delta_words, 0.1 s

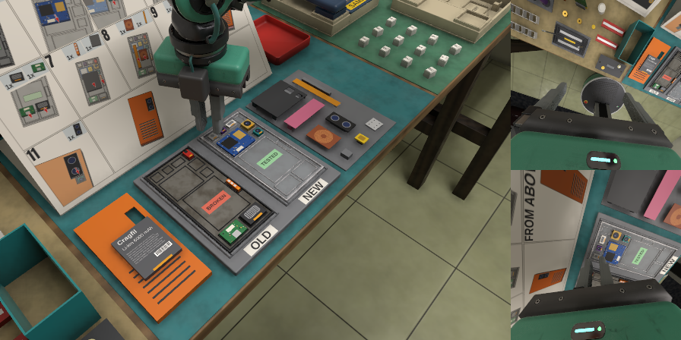R -63 418 440, 1 100 0, 97 -1 -24, 14. L -195 233 47, 0 100 0, 49 0 87, 110. Camera 467, 1 77 64, 100 -1 0

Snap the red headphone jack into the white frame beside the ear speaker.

R left 10 down 1 near 10 tipnear 1 ccw 19 L right 0 tipaway 0
